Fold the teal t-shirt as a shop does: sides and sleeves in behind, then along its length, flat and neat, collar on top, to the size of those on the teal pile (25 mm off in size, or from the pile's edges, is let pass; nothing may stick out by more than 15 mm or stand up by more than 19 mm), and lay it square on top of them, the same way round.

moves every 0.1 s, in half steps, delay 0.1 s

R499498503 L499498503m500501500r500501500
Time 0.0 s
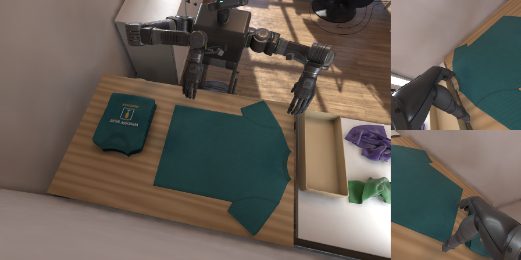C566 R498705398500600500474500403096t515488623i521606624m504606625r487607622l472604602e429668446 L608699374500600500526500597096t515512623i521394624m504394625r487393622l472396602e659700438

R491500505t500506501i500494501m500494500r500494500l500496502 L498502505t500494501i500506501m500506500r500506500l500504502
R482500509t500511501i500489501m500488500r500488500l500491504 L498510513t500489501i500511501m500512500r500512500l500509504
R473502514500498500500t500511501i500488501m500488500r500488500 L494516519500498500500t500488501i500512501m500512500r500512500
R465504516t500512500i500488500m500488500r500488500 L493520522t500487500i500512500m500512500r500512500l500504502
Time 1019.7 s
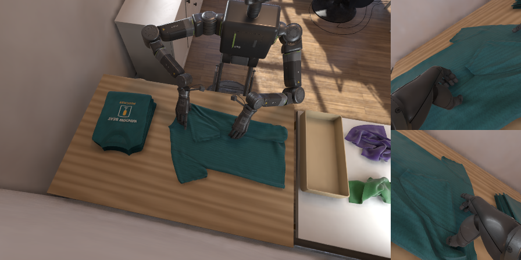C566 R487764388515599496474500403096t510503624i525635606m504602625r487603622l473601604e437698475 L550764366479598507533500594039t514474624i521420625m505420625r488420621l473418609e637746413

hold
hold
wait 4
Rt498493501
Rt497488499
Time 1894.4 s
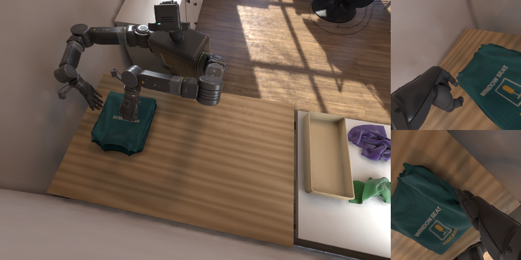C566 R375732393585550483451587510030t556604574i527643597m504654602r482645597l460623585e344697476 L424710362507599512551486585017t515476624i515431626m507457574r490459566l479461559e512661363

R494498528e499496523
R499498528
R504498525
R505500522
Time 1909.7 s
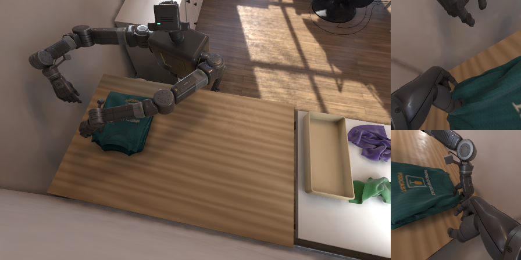C566 R345721392510599505548500412021t515521625i516572625m506544574r490540566l478539560e343700480 L363745355498600500600502498021t515478624i515428626m507457574r490459566l479461559e462702375

hold
Lt500496500i500506500
Lt500496500i500506500
Li500506500
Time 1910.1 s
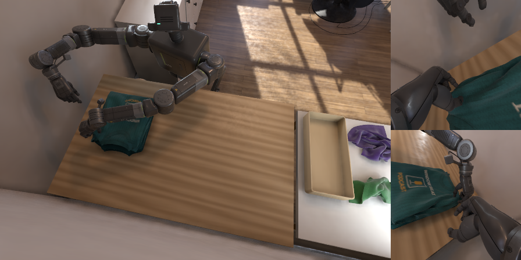C566 R345721392510599505548500412021t515521625i516572625m506544574r490540566l478539560e343700480 L363745355498600500600502498013t515473624i515434626m507457574r490459566l479461559e462702375

Lt500496500i500506500
Lt500496500i501506500
Lt500496500i501506500
Lt500496500i501507500
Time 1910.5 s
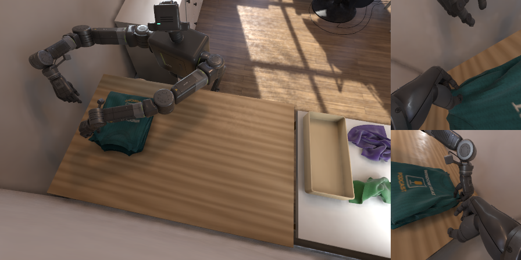C566 R345721392510599505548500412021t515521625i516572625m506544574r490540566l478539560e343700480 L363745355498600500600502498004t515469624i516442626m507457574r490459566l479461559e462702375

Lt500496500i501507499
Lt500495500i501507498
Lt500495500i501507498
Lt499494500i500505499
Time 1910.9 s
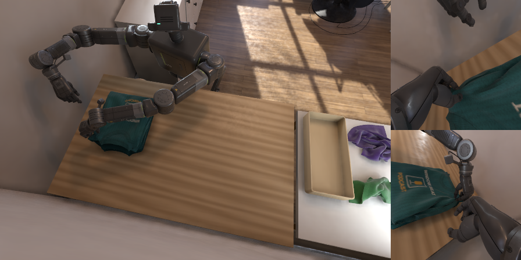C566 R345721392510599505548500412021t515521625i516572625m506544574r490540566l478539560e343700480 L363745355498600500600502498000t516466625i517448626m507457574r490459566l479461559e462702375

Lt499493499
Lt500494498i501503499
Lt500489497i501508497m500500499r500500499l500500499
Lt501486496i502511496m500500497r500500497l500500497
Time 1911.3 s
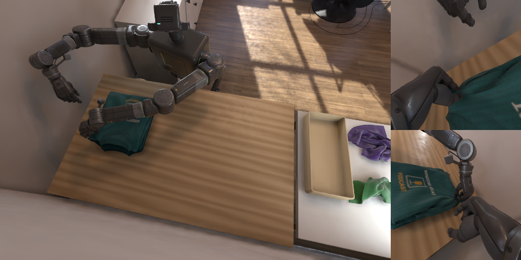C566 R345721392510599505548500412021t515521625i516572625m506544574r490540566l478539560e343700480 L363745355498600500600502498000t515466625i517448626m507457574r490459566l479461559e462702375

Li502511496
Lt501484496i502511496m500500497r500500497
Lm500500497r500500497l501499498
Lm500500497l501499498
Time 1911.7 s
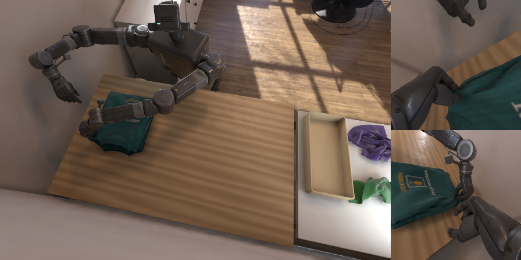C566 R345721392510599505548500412021t515521625i516572625m506544574r490540566l478539560e343700480 L363745355498600500600502498000t516466626i517449625m507457570r490459562l479460556e462702375

Li502512496m500500497r500500497l501499498
Lm500500497l500500498
Lt500484495m500500497r500499497l500500498
Lm500500497l500500498
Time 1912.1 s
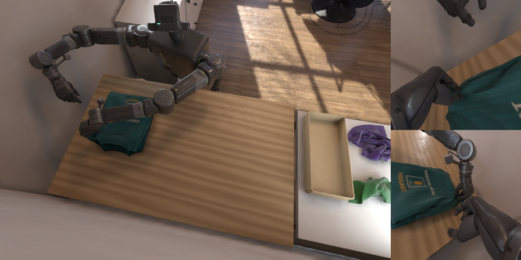C566 R345721392510599505548500412021t515521625i516572625m506544574r490540566l478539560e343700480 L363745355498600500600501498000t516465626i518448626m507457566r490459559l479459553e462702375

Lr500499498l500499498
Lm500499498
Lr499499499
Lm500499499
Lm500499499r499499499
Lr500499499
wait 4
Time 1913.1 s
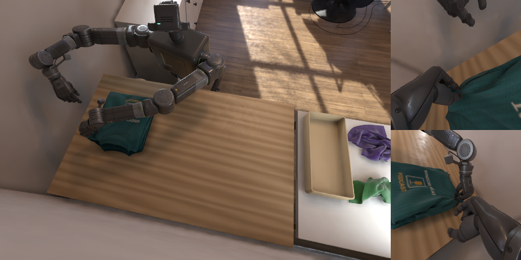C566 R345721392510599505548500412021t515521625i516572625m506544574r490540566l478539560e343700480 L363745355498600500600502498000t516465626i518448626m507455562r490457556l478458551e462702375

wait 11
L505492502
L506484503501500502500
L506478503e507484496
Re500494500 L508474502500500504500e509484491
L508472502
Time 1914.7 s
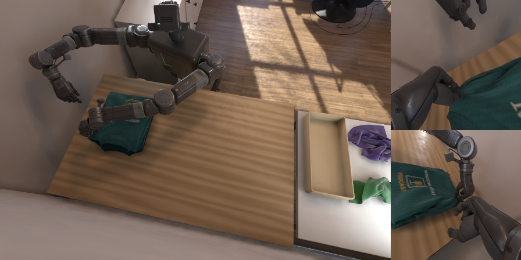C566 R345721392510599505548500412021t515521625i516572625m506544574r490540566l478539560e343700480 L363743355498600500600502498000t516465626i518448626m507455562r490457556l478458551e463700374

L508472502
L507480505501500502500
L505482502
L504488500499500503500
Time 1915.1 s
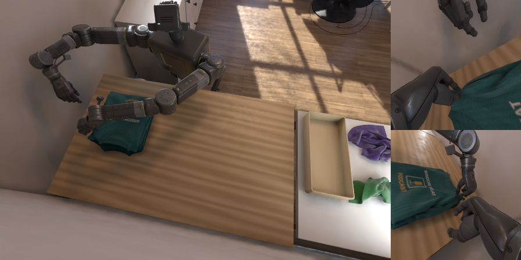C566 R345721392510599505548500412021t515521625i516572625m506544574r490540566l478539560e343699480 L364738356496600500600504498000t516465626i518448626m507455562r490457556l478458551e465698372

hold
hold
L504498503
hold
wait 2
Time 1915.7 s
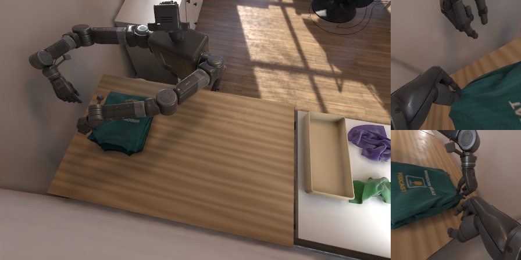C566 R345721392510599505548500412021t515521625i516572625m506544574r490540566l478539560e343699480 L364737355495600500600505498000t516465626i518448626m507455562r490457556l478458551e466697371

L507500501
L512502501
L515506499
L514510497
L512512498
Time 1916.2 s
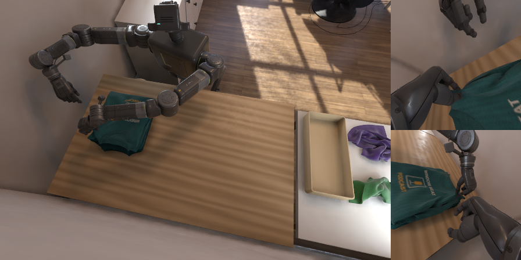C566 R345721392510599505548500412021t515521625i516572625m506544574r490540566l478539560e343699480 L366738355495600500600505498000t516465626i518448626m507455562r490457556l478458551e469698369

L509512500
L506512499
L504514500
L504512500
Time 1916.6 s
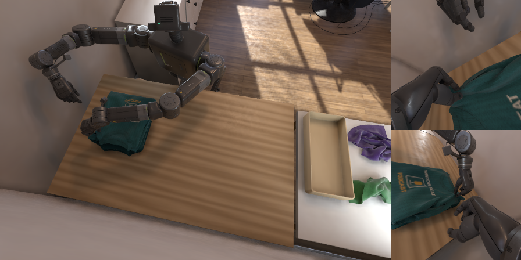C566 R345721392510599505548500412021t515521625i516572625m506544574r490540566l478539560e343699480 L367741355495600500600505498000t516465626i518448626m507455562r490457556l478458551e470700368

L504510500
hold
hold
hold
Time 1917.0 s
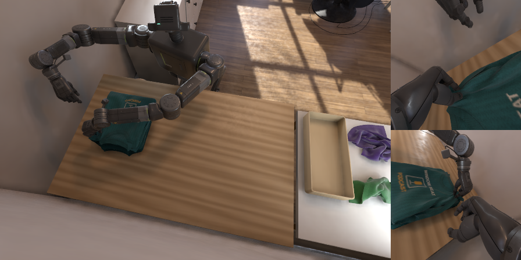C566 R345721392510599505548500412021t515521625i516572625m506544574r490540566l478539560e343699480 L367743354495600500600505498000t516465626i518448626m507455562r490457556l478458551e470701368

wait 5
Lt500492497i500505498m500501503r500501502l500500501
Lt499503499i498492500m500501506r500502506l501502506
Lt499510499i497485500m500501510r500501506l501502505
Lt500511499i498484499m499499507r500501504l500501503
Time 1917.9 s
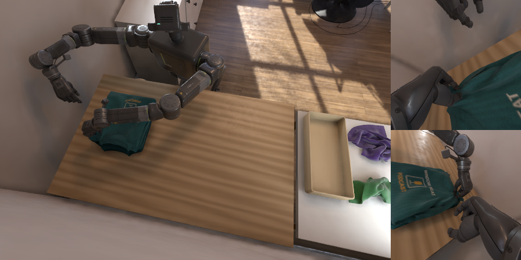C566 R345721392510599505548500412021t515521625i516572625m506544574r490540566l478539560e343699480 L367743354495600500600505498000t515465625i517444626m507456567r490459560l479460555e470701368

Li499489499r500500502l500500502
Li500496500m500500502r500500502
Lt500501500r500500502l500500502
Li500501500r500500502l500500502
Lm500501501r500500502
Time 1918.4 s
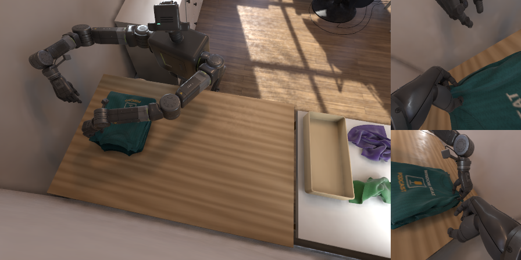C566 R345721392510599505548500412021t515521625i516572625m506544574r490540566l478539560e343699480 L367743354495600500600505498017t515475624i515431626m506456574r490459564l478460558e470701368

hold
Lr500501501
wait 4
L503496501
L504492500
L505490502
L505486502
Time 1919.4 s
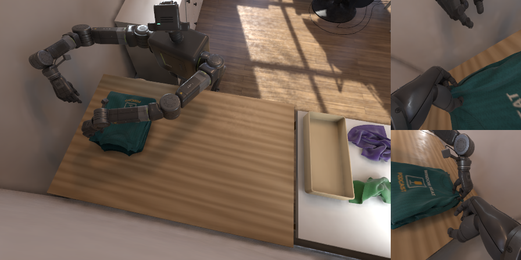C566 R345721392510599505548500412021t515521625i516572625m506544574r490540566l478539560e343699480 L367743354495600500600505498016t515475624i515432625m506457574r490460566l478460559e470701368

L504482500
L505478497
L506478499
L506476499
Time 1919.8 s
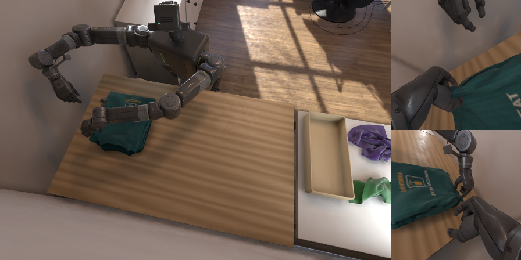C566 R345721392510599505548500412021t515521625i516572625m506544574r490540566l478539560e343699480 L367740354495600500600505498016t515475624i515432625m506457574r490460566l478460559e470699368

L506476499
L504484500
hold
hold
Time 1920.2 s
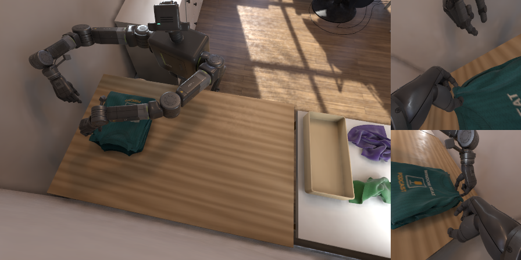C566 R345721392510599505548500412021t515521625i516572625m506544574r490540566l478539560e343699480 L368736353495600500600505498016t515475624i515432625m506457574r490460566l478460559e470698368

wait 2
L503500496
L500504491
L499508489501500497500
L501510488
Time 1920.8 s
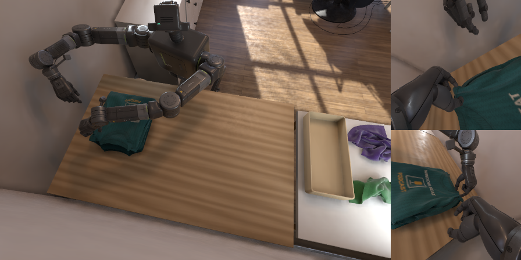C566 R345721392510599505548500412021t515521625i516572625m506544574r490540566l478539560e343699480 L367737352495600500600505498016t515475624i515432625m506457574r490460566l478460559e469698368

L501512493501500497500
L502514495499500498500
L502516499498500496500
L503516501
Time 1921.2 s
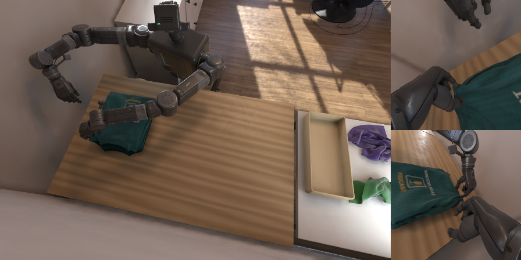C566 R345721392510599505548500412021t515521625i516572625m506544574r490540566l478539560e343699480 L367740350497600500600503498016t515475624i515432625m506457574r490460566l478460559e466700371

L503514501501500497500
L504512500501500497500
hold
hold
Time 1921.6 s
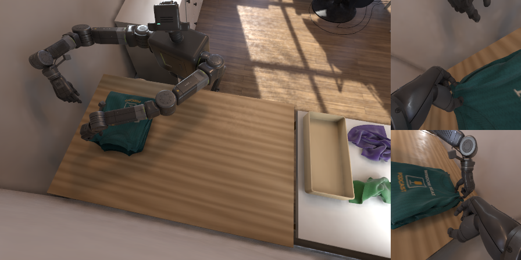C566 R345721392510599505548500412021t515521625i516572625m506544574r490540566l478539560e343699480 L367744350500600500600500498016t515475624i515432625m506457574r490460566l478460559e464701373

hold
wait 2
Lt500496500i500504500
hold
Lt500496500i500504500
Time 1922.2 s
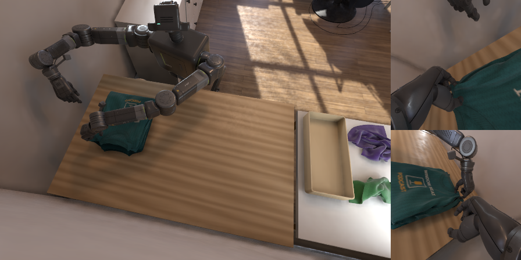C566 R345721392510599505548500412021t515521625i516572625m506544574r490540566l478539560e343699480 L367744350500600500600500498013t515473624i515434625m506457574r490460566l478460559e464701373

Lt500496500i500504500
Li500504500
Lt500497500i500505500
Lt499497500i500505500
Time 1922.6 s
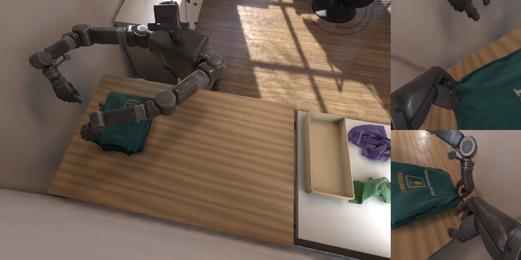C566 R345721392510599505548500412021t515521625i516572625m506544574r490540566l478539560e343699480 L367744350500600500600500498006t515469624i516439625m506457574r490460566l478460559e464701373

Lt499497500i500505500
Lt500496500i501505500
Lt500496500i500505500
Lt500496500i500505500
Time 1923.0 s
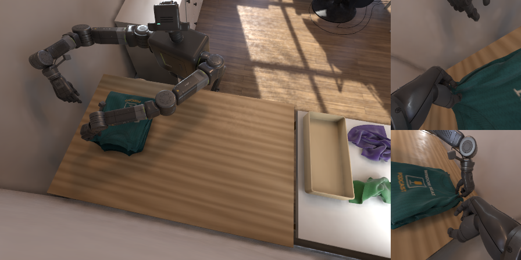C566 R345721392510599505548500412021t515521625i516572625m506544574r490540566l478539560e343699480 L367744350500600500600500498000t515465624i516444626m506457574r490460566l478460559e464701373

Lt500496500i501505499
Lt500496500i501506498
Lt500495500i501506498
Lt500494500i501505499
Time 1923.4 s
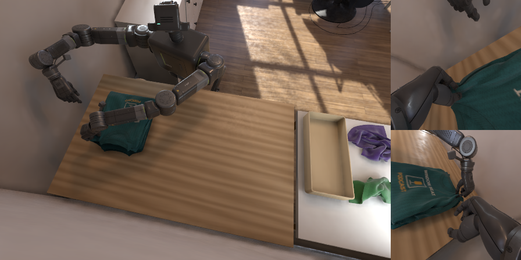C566 R345721392510599505548500412021t515521625i516572625m506544574r490540566l478539560e343699480 L367744350500600500600500498000t515463625i517448626m506457574r490460566l478460559e464701373

Lt500496499i500501500
Lt501491497i501507498m500500499r500500499
Lt501487496i502512496m500500497r500500497l501500497
hold
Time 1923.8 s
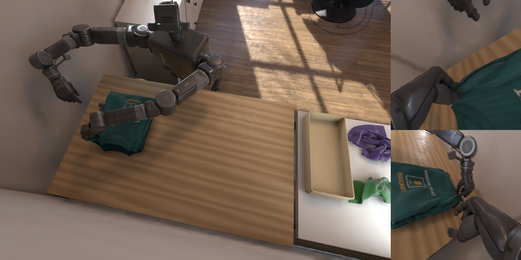C566 R345721392510599505548500412021t515521625i516572625m506544574r490540566l478539560e343699480 L367744350500600500600500498000t515462625i516448626m506457574r490460565l478460559e464701373

Lm500500497r500500497
Lm500500497r500500497l501500498
Lm500500497l500500498
Lm500500497r500500497l500500498
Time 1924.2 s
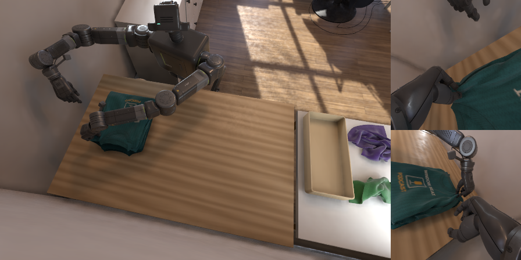C566 R345721392510599505548500412021t515521625i516572625m506544574r490540566l478539560e343699480 L367744350500600500600500498000t515462626i517448626m506457570r490460561l479460555e464701373

Lm500500497r500500497l500500498
Lm500500497l500499498
Lm500500497r500499498l500499498
Lm500500497l500499498
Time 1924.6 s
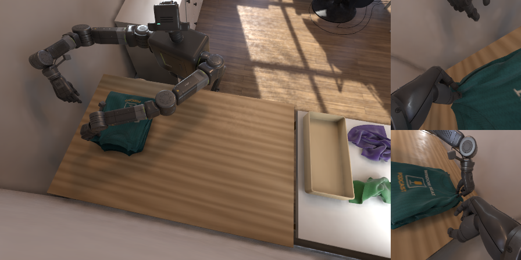C566 R345721392510599505548500412021t515521625i516572625m506544574r490540566l478539560e343699480 L367744350500600500600500498000t515462626i517448626m506457566r490460558l479460553e464701373

Lm500499498r500499499
Lr500499499l500499499
Lm500499499
Lr499499499
Lr499499499
hold
Lr500498499
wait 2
L505492502
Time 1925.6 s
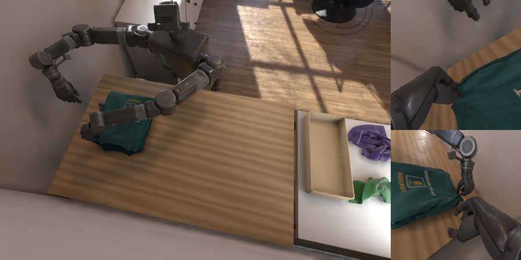C566 R345721392510599505548500412021t515521625i516572625m506544574r490540566l478539560e343699480 L367744350500600500600500498000t515462626i517448626m506455563r490457556l478458551e464701373

L506484503499500503500
L506476503
L508474502500500504500e510484493
L508472502500498504500
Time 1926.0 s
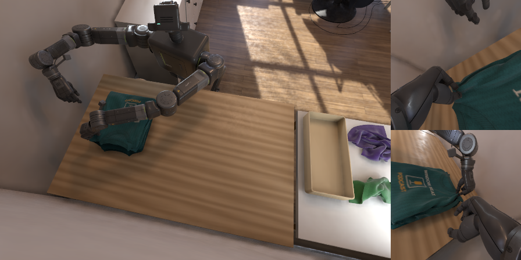C566 R345721392510599505548500412021t515521625i516572625m506544574r490540566l478539560e343699480 L367741350499600500600501497000t515462626i517448626m506455563r490457556l478458551e466700371

L508472502500500504500
L507476505500500504500
L506480503
L505488502501500502500
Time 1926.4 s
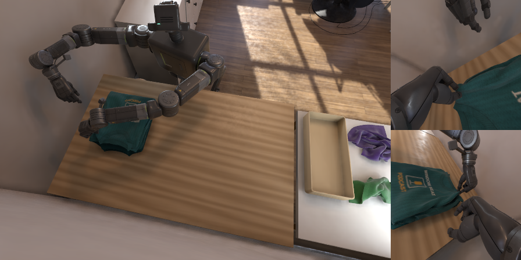C566 R345721392510599505548500412021t515521625i516572625m506544574r490540566l478539560e343699480 L368736351496600500600504498000t515462626i517448626m506455563r490457556l478458551e469697369

hold
hold
hold
hold
L504496503
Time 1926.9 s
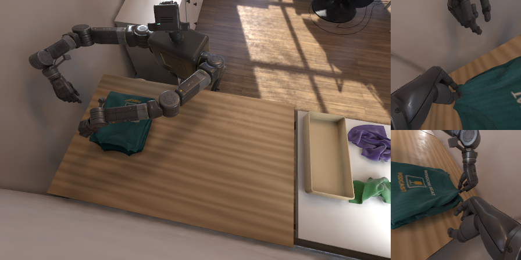C566 R345721392510599505548500412021t515521625i516572625m506544574r490540566l478539560e343699480 L368735351495600500600505498000t515462626i517448626m506455563r490457556l478458551e469697369

hold
R504498500498498501500 L506490503499498503500
R506498499 L510484506498498505500
R506500499500498500500 L514480506499498507500
R508500498500496500500 L515478508501498506500
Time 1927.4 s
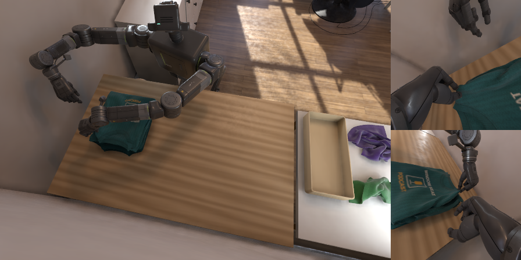C566 R345721392509599505548500412021t515521625i516572625m506544574r490540566l478539560e343699480 L369733351492600500600508499000t515462626i517448626m506455563r490457556l478458551e472696367

R508500498497496499500 L516478509500496509500
R506500499497496499500 L517476511500496509500
R507500501 L522474511500496509500
R510500497499496498500 L522472511501496511500
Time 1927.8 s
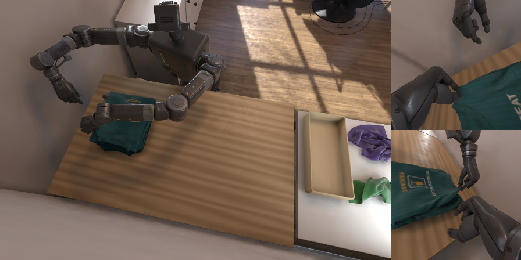C566 R346722392510599504551498414021t515521625i516572625m506544574r490540566l478539560e343700480 L372728353487599500599513502000t515462626i517448626m506455563r490457556l478458551e478694362

R510500497497496499500 L524474512501496511500
R510500497497496499500 L525474514499496512500e541484483
R508500498497496499500 L526472515499494512500
R510500497497494499500 L528472515499494512500
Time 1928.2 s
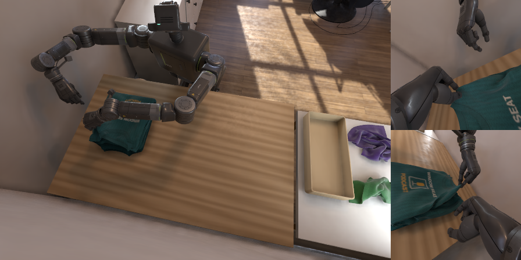C566 R348723391511599503553497415021t515521625i516572625m506544574r490540566l478539560e343700479 L376723356478598499597522505000t515462626i517448626m506455563r490457556l478458551e487691358

R510502497497494499500 L528474515499494512500
R510502497499496498500 L531476515499496512500
R510500497499496498500 L531476515500496509500
R510500497497496499500 L531478515500494509500
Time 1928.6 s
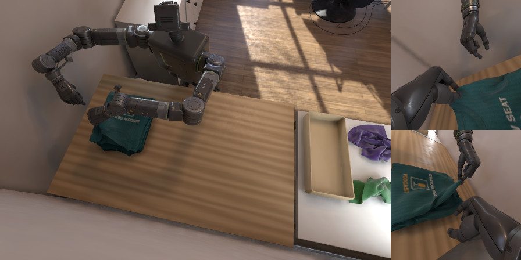C566 R349723390512599502556495418021t515521625i516572625m506544574r490540566l478539560e343701479 L381718359470595497595530509000t515462626i517448626m506455563r490457556l478458551e496688355

R508502498497496499500 L529478516498494510500
R508502498497496499500 L528482515498494510500
R508500498499496498500 L525484514500494509500e528488497
R508500498499496498500 L525486514500494509500
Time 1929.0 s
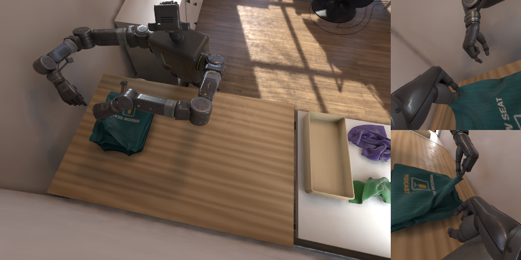C566 R350724389513599500559493419021t515521625i516572625m506544574r490540566l478539560e343702478 L387714361464593495592537513000t515462626i517448626m506455563r490457556l478458551e504686353

R508500498 L524486512498496508500
R506500499498496501500 L524490512499496507500
R506498499 L522490511499496507500
R506498499499498498500 L518492509
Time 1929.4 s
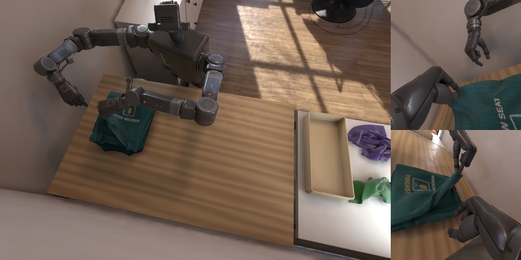C566 R351725389513599500561492421021t515521625i516572625m506544574r490540566l478539560e343702477 L391712364458591493589542516000t515462626i517448626m506455563r490457556l478458551e509684352

L512494505499498503500
R503498501
hold
hold
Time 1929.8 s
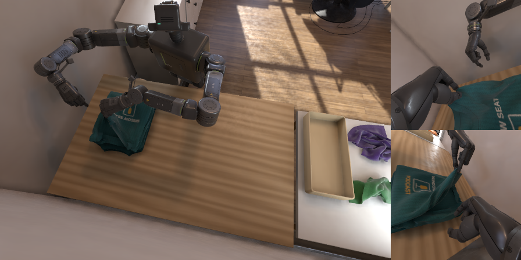C566 R352725388514599500561491422021t515521625i516572625m506544574r490540566l478539560e343702477 L393711365457590492588544517000t515462626i517448626m506455563r490457556l478458551e512685352

hold
L503498501
L500500500
hold
L503498501
hold
hold
hold
hold
L503498501
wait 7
R504498500t500501500
R511502499498496501500i499499500
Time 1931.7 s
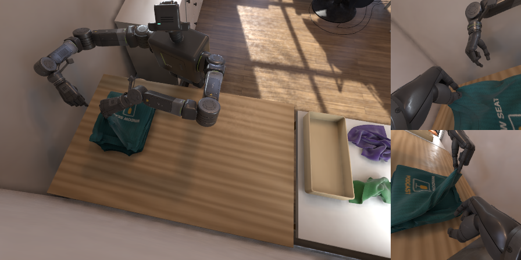C566 R352725388514599500561491421021t515521625i516572625m506544574r490540566l478539560e343702477 L392711365457590492588544517000t515462626i517448626m506455563r490457556l478458551e511685352

R517508498497492499500
R522512495496490497500
R527514495495488498500
R528518494494486497500
